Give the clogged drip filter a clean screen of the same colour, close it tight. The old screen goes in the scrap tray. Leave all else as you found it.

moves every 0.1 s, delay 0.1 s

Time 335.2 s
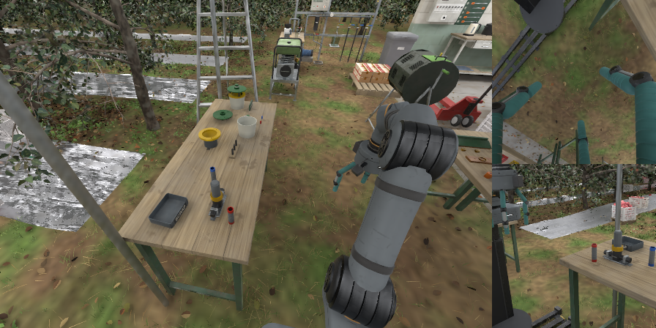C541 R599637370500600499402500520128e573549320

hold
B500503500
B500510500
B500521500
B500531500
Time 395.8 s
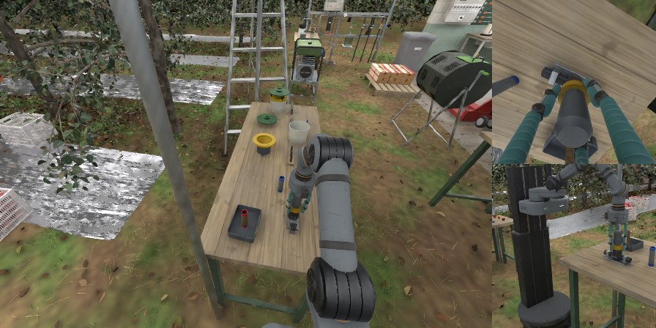C541 R558688396500600500584500445057e553576350

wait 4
R500500500500525500500
R500501500500550501500
R500501500500559501500
R500501500500560501500
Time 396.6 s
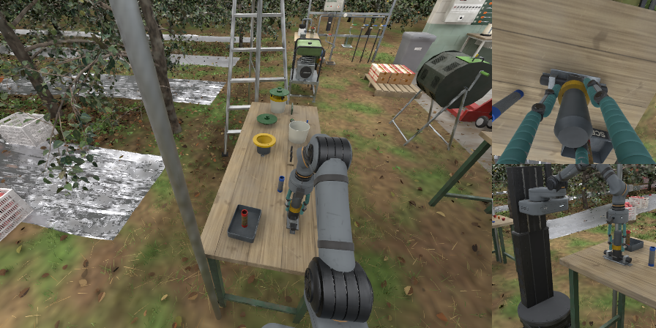C541 R558688396500600500559500419057e553576351

R500501500500560501500
R500501500500560502500e495505499
R500501500500560502500
R500501500500560502500
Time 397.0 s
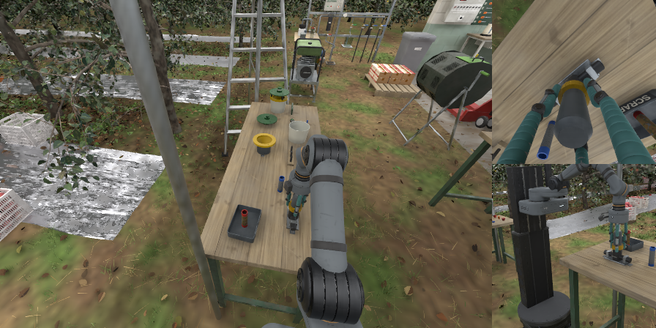C541 R558688396501600500463500407057e549578350

R500501500501559502500
R500501500501560502500
R500501500501560502500
R500501500501560501500
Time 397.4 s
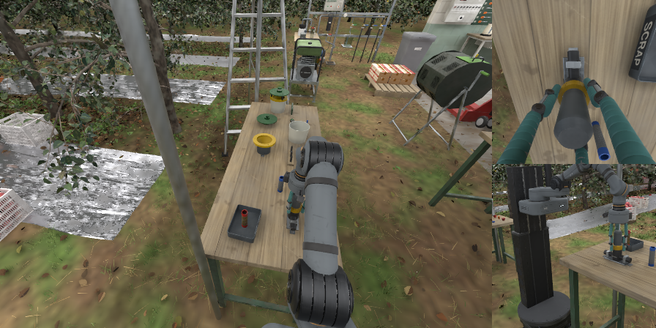C541 R558688396501600499408500460057e548579350

R500501500501559501500
R500501500501559501500
R500501500501560501500
R501501500501560501500e496506495
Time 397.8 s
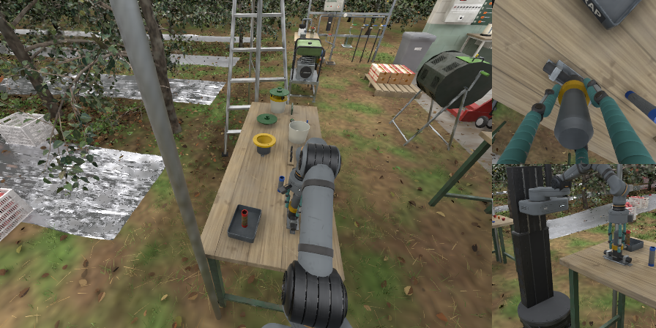C541 R558689396500600499411501546057e547581349

R501501500501560501500
R501501500501559500500
R501501500501559501500
R501501500501560501500
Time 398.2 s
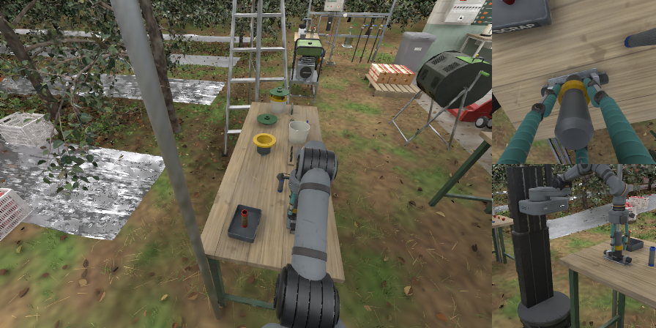C541 R558689396500600499480501598057e546584348

R501501500500560501500
R501501500500560501500
R501501500501559501500
R501501500501560501500e497509496
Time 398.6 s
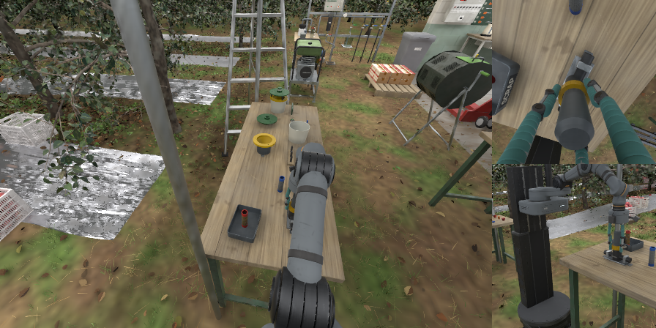C541 R558689396500600500564500577057e544586347

R500501500500559501500
R500501500501556501500
R501501500501535501500
R500500500501512501500
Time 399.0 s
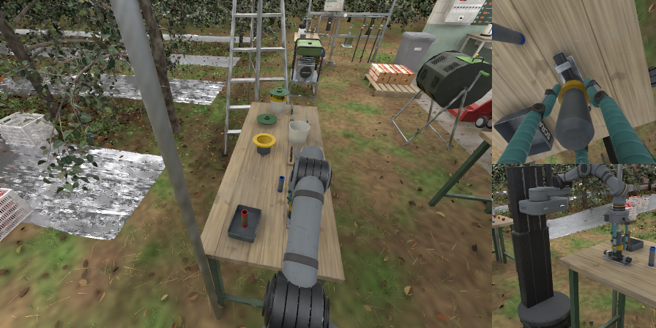C541 R558689396500600500600500499057e543589345

hold
hold
R500500500501498500510
R500500500501492500500
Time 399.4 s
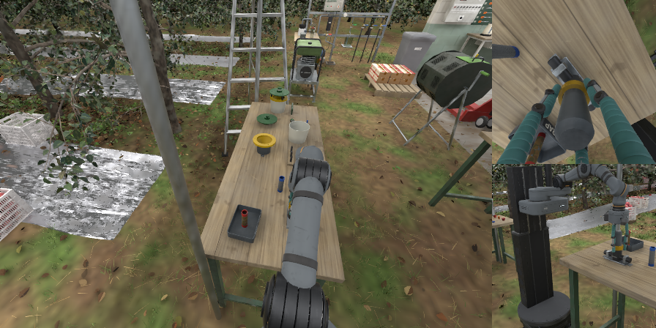C541 R558689396500600500599500488057e543589345

R500500500501473500500
R500500500500454500500
R500500500500445500500
R500500501500444500500
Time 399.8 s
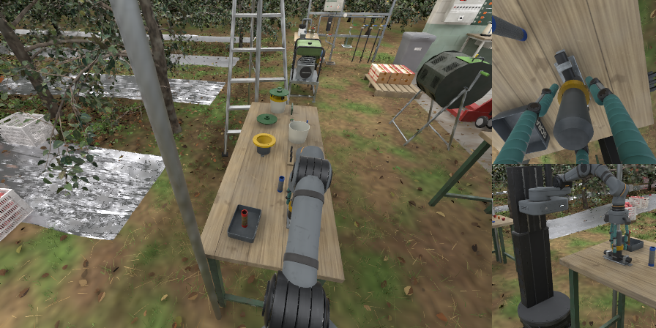C541 R558689396500600500597500526067e543588346

R500500500500444500500
R500500501501444500500
R500500500501444500500
R500500500500444499500e501496501
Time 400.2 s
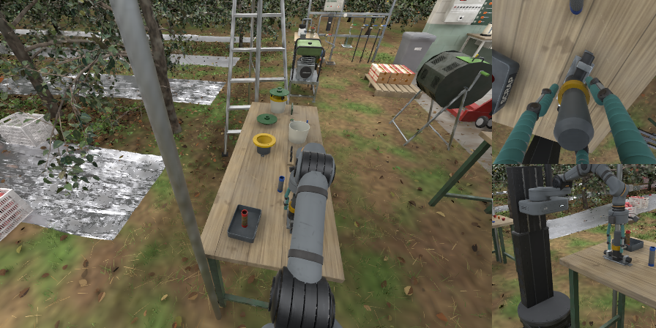C541 R558689396500600500536500593067e545584347

R500499500500445499500
R499499500500444500500
R500500500500444500500
R501501500500445500500
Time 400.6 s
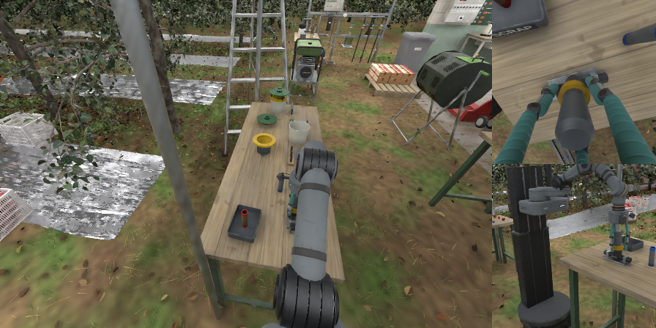C541 R558689396500600500454500589067e546582348

R500500500500444500500
R500500500500445499500
R500500500500445499500
R500500500500445500500
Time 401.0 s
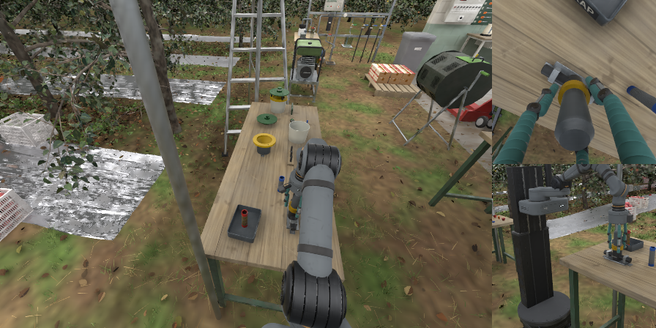C541 R558689396500600500406500535067e547581349

R500500501500444500500e503498501
R500500500500444500500
R499500500500444500500
R500500500500444499500
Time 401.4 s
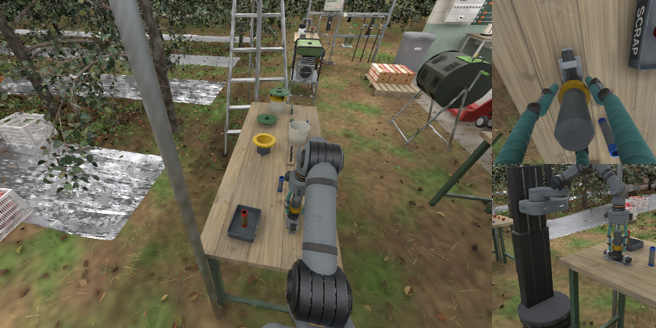C541 R558689396500600500411500454067e549579350

R500500500500445499500
R500500500500448500480
R500500500500465500500
R500500500500489500500
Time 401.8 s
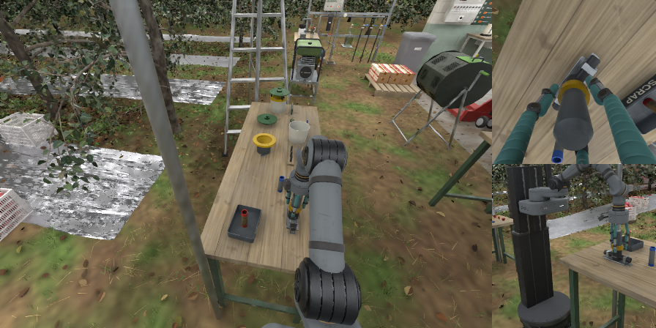C541 R558689396500600500479500402065e551578351

R500500500500521500500
R500500500500547501500
R500500500500558501500
R500500500500560501500e493505497
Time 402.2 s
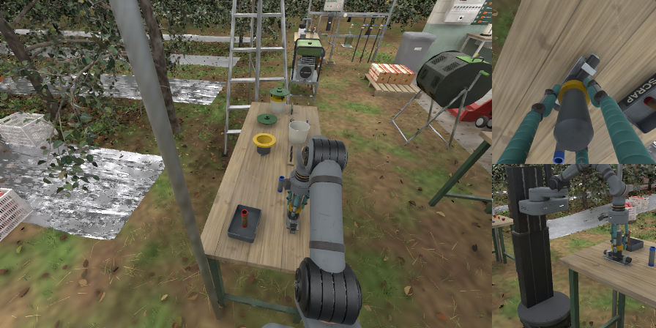C541 R558689396500600500452500412057e551578350

R500500500500560501500
R500500500500559501500
R500500500500560501500
R500500500500560501500
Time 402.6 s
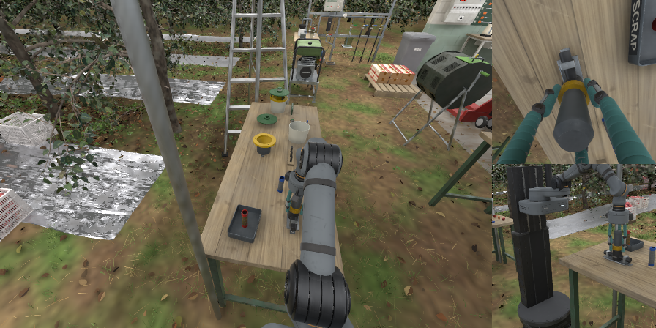C541 R558689396501600500402501482057e548580349

R500500500501560502500
R500500500501559502500
R500500500501560501500
R500500500501560501500
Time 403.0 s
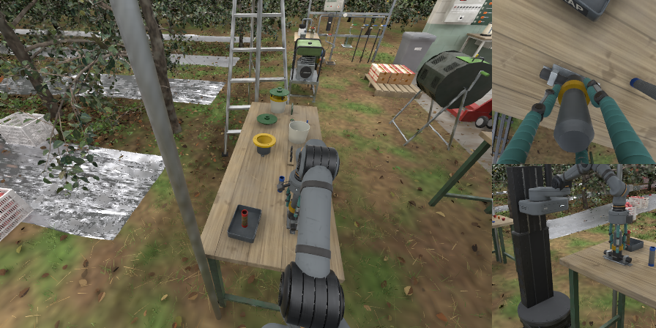C541 R558689396501600499424501566057e546582349

R500500500501559501500
R500500500501559501500e496507495
R500500500501559501500
R500500500501559501500
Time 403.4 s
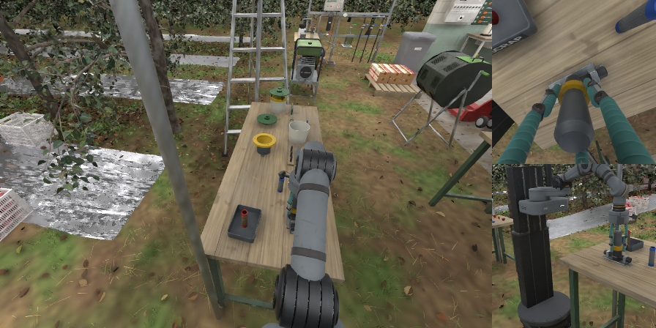C541 R558690396501600499505501600057e545585347

R500500500501560501500
R500500500501560501500
R500500500502560501500
R500500500502559501500
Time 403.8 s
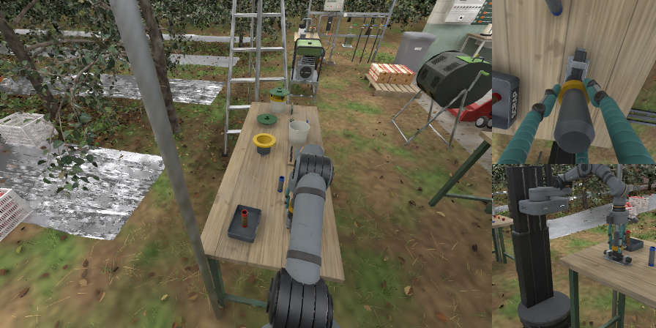C541 R558690396500600499581501559057e544588346

R500500500501559501500
R500500500501555501500
R500500500501536500500e497506497
hold
